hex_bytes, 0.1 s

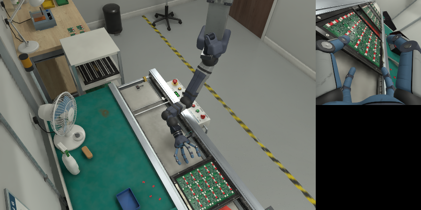R 183 1396 780, 39 29 -88, -91 -2 -41, 116, tips 0 -66 146, 66 0 147, 0 66 147, -66 0 146. Base. Camera 2230, 0 76 66, 100 1 0

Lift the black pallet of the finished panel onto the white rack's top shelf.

7E37EB7EF81786180B39C800800800800800800800800800800800800800800800
